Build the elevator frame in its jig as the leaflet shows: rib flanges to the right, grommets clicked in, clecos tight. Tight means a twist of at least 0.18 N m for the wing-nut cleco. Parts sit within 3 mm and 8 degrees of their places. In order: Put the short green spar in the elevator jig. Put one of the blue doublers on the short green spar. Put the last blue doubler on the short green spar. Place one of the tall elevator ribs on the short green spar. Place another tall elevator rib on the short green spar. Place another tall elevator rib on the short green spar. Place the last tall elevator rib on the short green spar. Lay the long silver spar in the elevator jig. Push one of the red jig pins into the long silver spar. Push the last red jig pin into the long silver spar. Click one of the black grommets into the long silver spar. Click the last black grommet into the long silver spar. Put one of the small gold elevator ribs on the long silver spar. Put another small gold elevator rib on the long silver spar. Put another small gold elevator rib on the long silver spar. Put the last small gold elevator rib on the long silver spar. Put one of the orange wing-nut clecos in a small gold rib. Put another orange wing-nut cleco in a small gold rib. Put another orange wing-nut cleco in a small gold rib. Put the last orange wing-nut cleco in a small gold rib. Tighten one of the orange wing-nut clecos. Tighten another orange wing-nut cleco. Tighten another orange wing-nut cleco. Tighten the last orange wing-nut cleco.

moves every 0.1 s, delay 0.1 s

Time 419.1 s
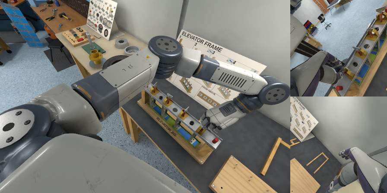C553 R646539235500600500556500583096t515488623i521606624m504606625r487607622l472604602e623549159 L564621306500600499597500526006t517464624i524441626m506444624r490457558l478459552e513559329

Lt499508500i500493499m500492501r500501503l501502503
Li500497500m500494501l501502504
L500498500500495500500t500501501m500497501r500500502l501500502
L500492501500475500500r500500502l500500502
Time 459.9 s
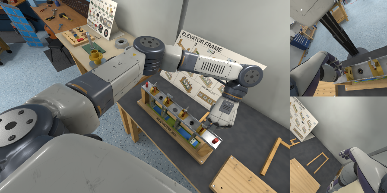C553 R646539235500600500556500583096t515488623i521606624m504606625r487607622l472604602e623550158 L564622306500600500550500587000t519459625i524442626m504452624r490457556l478458551e502562336

L498502500500479500500t500503500i500495500m499496500
L499502500500483500500t499511499i500489499m499489500r500501502l500501501
L500502500500489500500t498513499i500493500m500484501r501503503l501503503
L500501500499494500500t497513499i500497500m502487501r500501505l500502504
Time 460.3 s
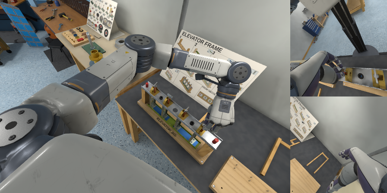C553 R646539235500600500556500583096t515488623i521606624m504606625r487607622l472604602e623550158 L564622306500600500524500597012t518467625i524435626m502444624r490458557l478458551e496563340

Lt498504500i500501500m503494501r500501504l501501506
Lt499499500r500499505l501501505
Lm502501500r500501505
Lr500501504l500500502
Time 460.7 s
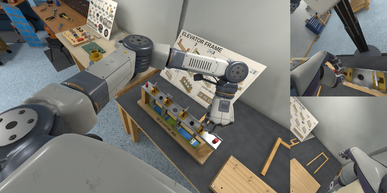C553 R646539235500600500556500583096t515488623i521606624m504606625r487607622l472604602e623550158 L564622306500600500521500598024t516473624i524434626m505434625r490459563l479461558e494564341

Li500501500r500500502
L500499500r500500501l500500501
L499490501500497500500
L498479503500493500500t499501500i500501500e490485506
L494476508500483500500t500496499i499503499m500502499
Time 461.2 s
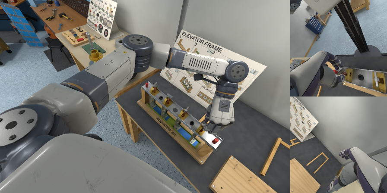C553 R646540235500600500556500583096t515488623i521606624m504606625r487607622l472604602e623550158 L564621306500600500520500598022t516472624i524435626m506435625r490460566l478461559e493563341

L491478512500474500500t500498500i500501500m500501500
L489479514500469500500t500494499i499503499m500502499
L489479515500468500500t501489498i499505499m500505499r500500497l501499498e461484513
L490480514500467500500t500501501i500499500m500499501r500500501l501500500e459482510
